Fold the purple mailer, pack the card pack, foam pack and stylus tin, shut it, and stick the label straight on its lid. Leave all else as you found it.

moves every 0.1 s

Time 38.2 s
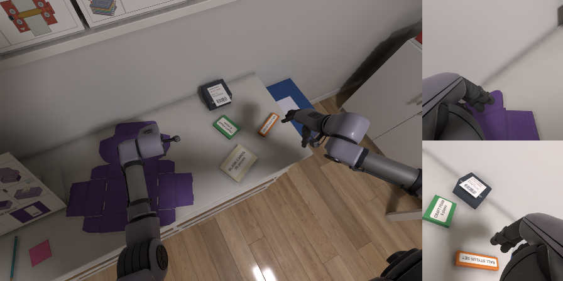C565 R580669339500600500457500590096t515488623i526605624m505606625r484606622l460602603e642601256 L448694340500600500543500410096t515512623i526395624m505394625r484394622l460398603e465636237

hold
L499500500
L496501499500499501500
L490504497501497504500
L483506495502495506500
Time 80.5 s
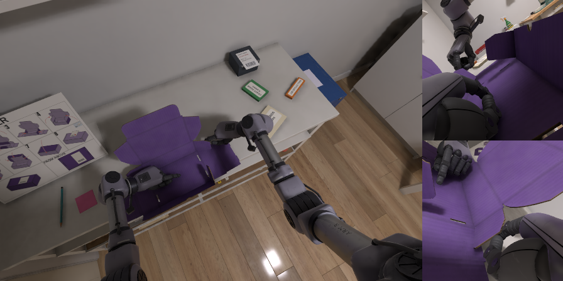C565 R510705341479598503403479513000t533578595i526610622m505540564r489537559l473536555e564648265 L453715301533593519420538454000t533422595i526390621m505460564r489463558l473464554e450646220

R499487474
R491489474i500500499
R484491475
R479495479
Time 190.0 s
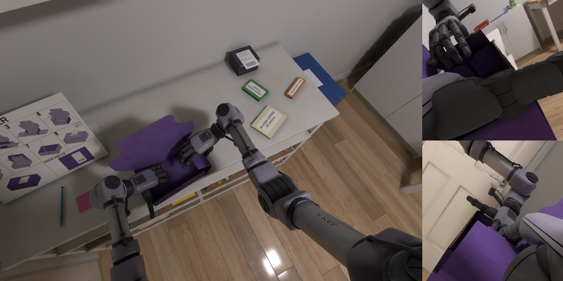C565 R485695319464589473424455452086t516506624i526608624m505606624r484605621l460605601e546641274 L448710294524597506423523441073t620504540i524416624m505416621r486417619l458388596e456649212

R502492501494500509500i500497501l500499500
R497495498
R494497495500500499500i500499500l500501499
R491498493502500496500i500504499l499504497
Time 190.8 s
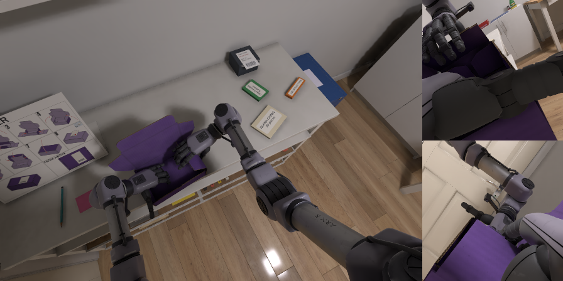C565 R482692317463589472425454452090t516504624i526609623m505606624r484605621l460605601e545642273 L448710294524597506423523441073t620504540i524416624m505416621r486417619l458388596e455649212

Ri499490504l499503498
Ri499490503
Rt500501500i500497501m500505501r500504499l499503498
Rt500499500i501509496m500514496r499514495l499505497
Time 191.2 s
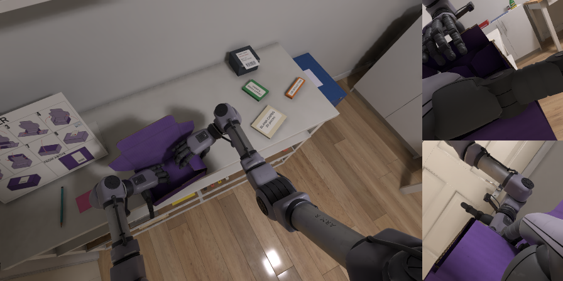C565 R482692317463589472425454453089t516502624i526602625m505610625r484608621l459607600e545642273 L448710294524597506423523441073t620503540i524416624m505416621r486417619l458388596e455649212

Rt500501500m500514496r499514495l499505496
Rt500501500m500514495r499514494l499506495
Ri501506498m500509497r499512493l499506495
Rm500507498r499510494
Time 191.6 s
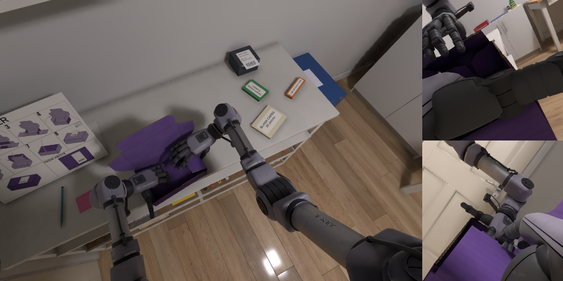C565 R481692317463589472425454453096t516501624i526607624m505626619r482625614l458614595e545642272 L448710294524597506423523441073t620504540i524416624m505416621r486417619l458388596e455649212

Ri501506497m500505498
Ri501507496m500505498
Ri501509495m500504498
Ri501511493m500504499
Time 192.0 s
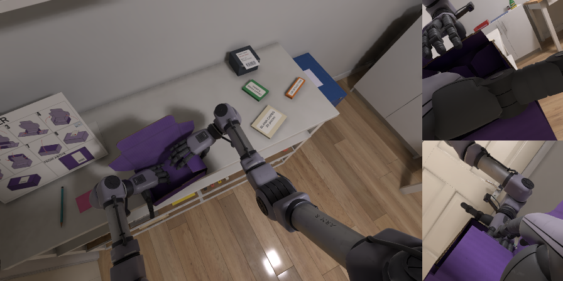C565 R481692317463589472425454453096t516500624i527619618m505632617r481630610l457616593e545642272 L448710294524597506423523441073t620503540i524416624m505416621r486417619l458388596e455649212

R501500499i501512492
Rm500503499
Ri500504498
Ri500501500
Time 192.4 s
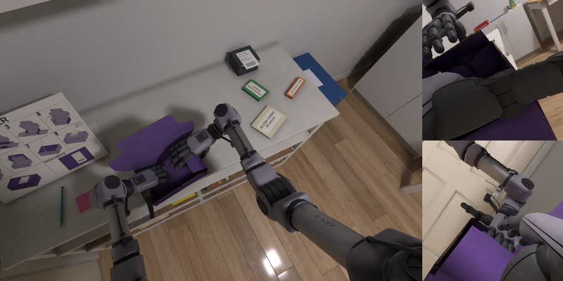C565 R481692317463589472425454453096t516500624i529629611m505636616r481630610l457616593e545642272 L448710294524597506423523441073t620504540i524416624m505416621r486417619l458388596e455649212

R502500500499500502500
R504499501497500505500
R505499501495500508500i500500499
R506498502494500510500
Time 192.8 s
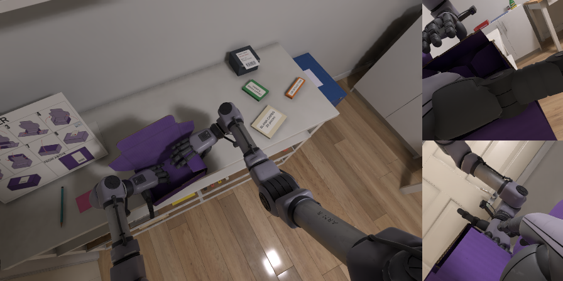C565 R482691317455583468430444455096t516500624i528627613m505636616r481630610l457616593e547641275 L448710294524597506423523441073t620504540i524416624m505416621r486417619l458388596e455649212

R506498502494500509500i500502498
R506499501494500508500
R504499500496500506500i501505496
hold
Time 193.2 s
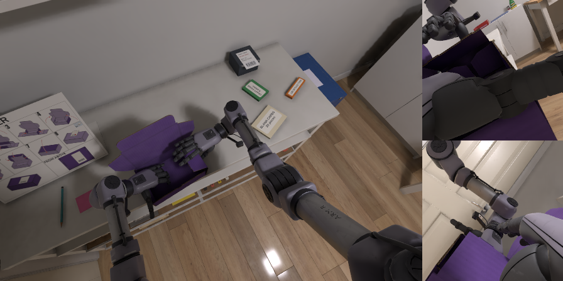C565 R484690318447576462436435459096t516500624i528627613m505636616r481630610l457616593e549638280 L448710294524597506423523441073t620504540i524416624m505416621r486417619l458388596e455649212

hold
Rt500502501i500503498
Rt500498500
Ri500501499
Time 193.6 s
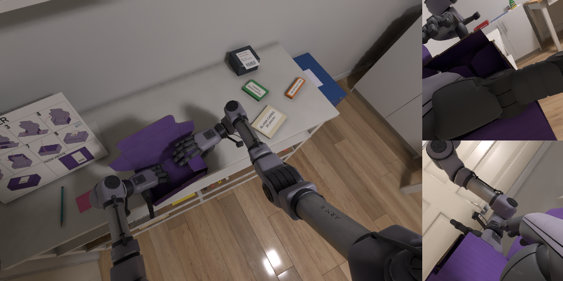C565 R484690318447576462436435459096t516498624i529630610m505636616r481630610l457616593e549638280 L448710294524597506423523441073t620504540i524416624m505416621r486417619l458388596e455649212

hold
hold
Rt499500500
Rt500499500
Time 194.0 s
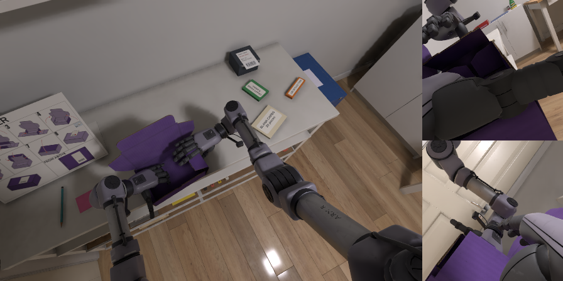C565 R484690318447576462436435459096t516496623i529630611m505636616r481630610l457616593e549638280 L448710294524597506423523441073t620503540i524416624m505416621r486417619l458388596e455649212

hold
Rt500499500
hold
Rt500500499
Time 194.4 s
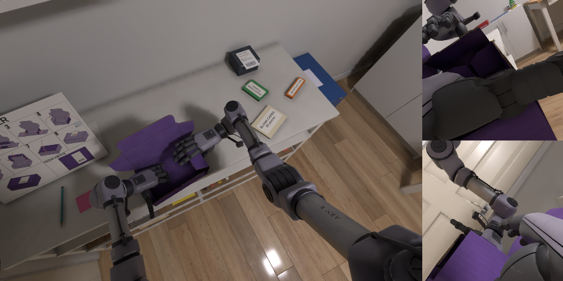C565 R484690317447576462436435459096t515492623i529630611m505636616r481630610l457616593e549638280 L448710294524597506423523441073t620504540i524416624m505416621r486417619l458388596e455649212

Rt500501500
Rt500499501
hold
hold
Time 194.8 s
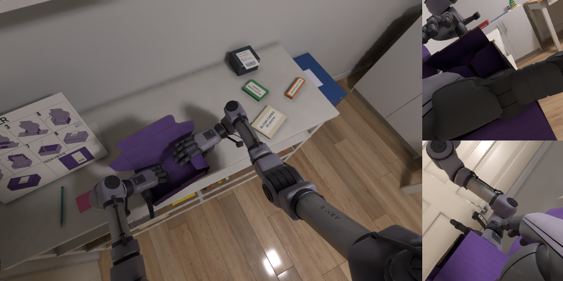C565 R484690318447576462436435459096t515492624i529630611m505636616r481630610l457616593e549638280 L448710294524597506423523441073t620503540i524416624m505416621r486417619l458388596e455649212

Rt499499500
hold
Rt499499499
R502501500
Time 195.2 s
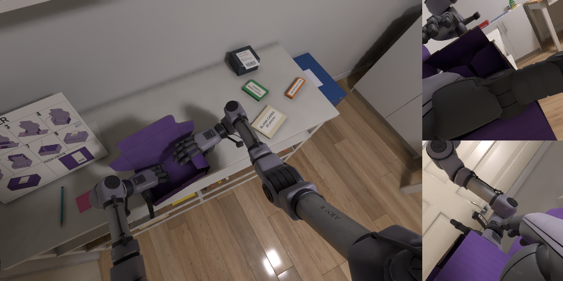C565 R484690317447576462436435459096t514489623i529630611m505636616r481630610l457616593e549638280 L448710294524597506423523441073t620504540i524416624m505416621r486417619l458388596e455649212

R508502504501500499500t500499499
R514502508501500498500
R517502510501500497500t500499500
R517502510502500497500
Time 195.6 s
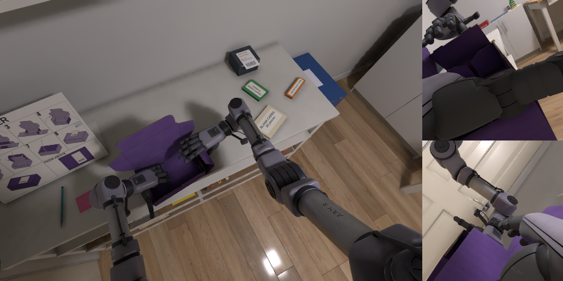C565 R489691321449578464434437458096t514488623i529630611m505636616r481630610l457616593e551637282 L448710294524597506423523441073t620504540i524416624m505415621r486417619l458388596e455649212

R520500511502500496500
R522497512502500495500
R524494514504500495500
R525494515504500494500l500501499
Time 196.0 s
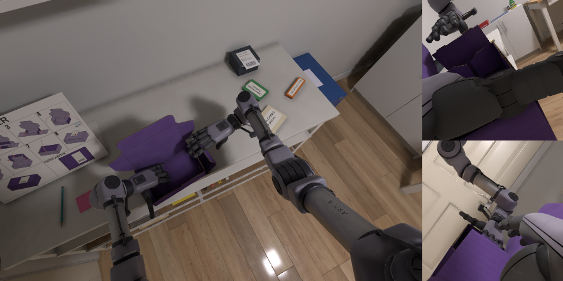C565 R499690327455583468430444455096t514488623i529630611m505636616r481630610l457616593e555636284 L448710294524597506423523441073t620504540i524416624m505416621r486417619l458388596e455649212

R526495516503500493500
R528496517504500494500
R528497517504500494500l500501499
R526499515503500495500
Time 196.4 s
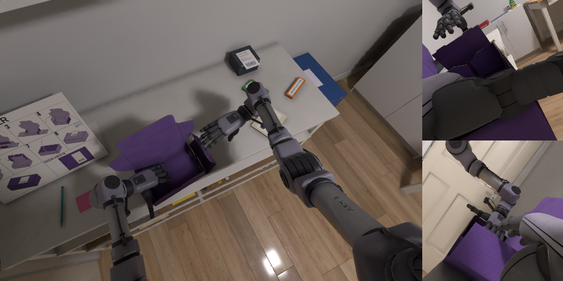C565 R510688335462588472425453453096t514488623i529630611m505636616r481630610l457616593e560634288 L448710294524597506423523441073t620504540i524416624m505415621r486417619l458388596e455649212

R515499509502500497500
hold
R501501499
hold
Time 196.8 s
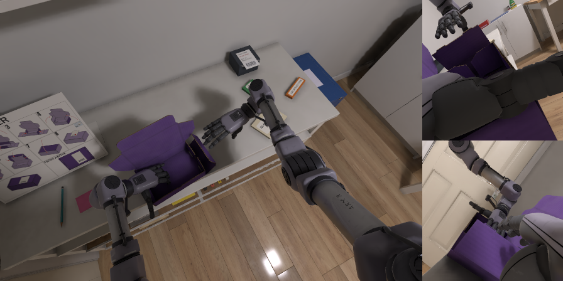C565 R513688336464589473424455452096t514488623i529630611m505636616r481630610l457616593e561633289 L448710294524597506423523441073t620503540i524416624m505416621r486417619l458388596e455649212

Rt504493498i499493505m500491505r501493505l501497502
Rt504503502i499495504m500486508r501487508l502492507
Rt501505502i499487508m500486507r501487507l502492506
Rt498517504i499487507m500486506r501486506l502490507
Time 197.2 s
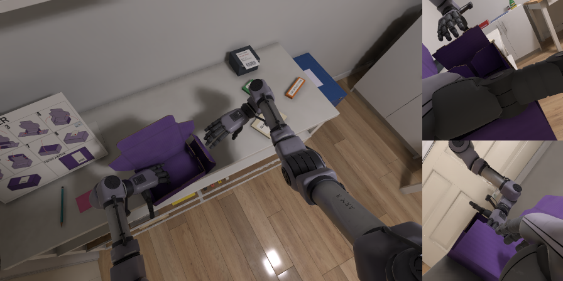C565 R513688336464589473424455452096t517490624i527619618m505622623r483617618l459607600e561633289 L448710294524597506423523441073t620504540i524416624m505416621r486417619l458388596e455649212

Rt498517503i499487507m500485505r501486505l502489506
Rt499512501i499486505m500485504r501486504l502489506
Rt500503500i499486505m500485503r501486504l502489505
Ri499486504m500485502r501486503l503488504
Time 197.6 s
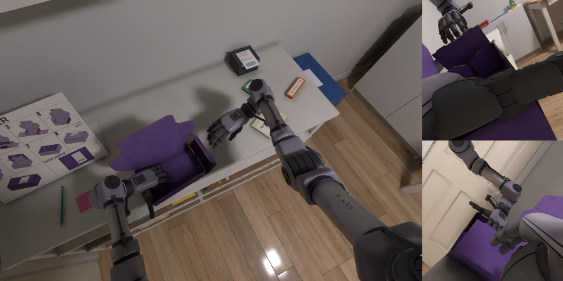C565 R513688336464589473424455452084t516505626i526603624m505605628r484601623l462595607e561633289 L448710294524597506423523441073t620503540i524416624m505416621r486417619l458388596e455649212

Rt500501500i499486503m500485501r501486502l502491503
Rt501505500i499487502m500485500r501487501l501494502
Rt501509499i499490501m500486499r501490500l501495501
Rt502511499i499493500m500489499r501493499l501497500
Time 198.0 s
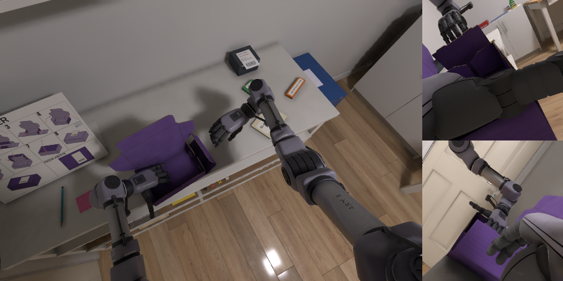C565 R513688336464589473424455452062t516509626i524587628m505585629r486584625l464584610e561633289 L448710294524597506423523441073t620504540i524416624m505416621r486417619l458388596e455649212

Rt501509499i500495500m500492498r500495499
Rt498493499i501512498m500493497r499511497l500502499
R498503498499500501500t498493499i501510498r499509497l500498500
R495506496499501502500t498498499i500504498r500503498l501496500
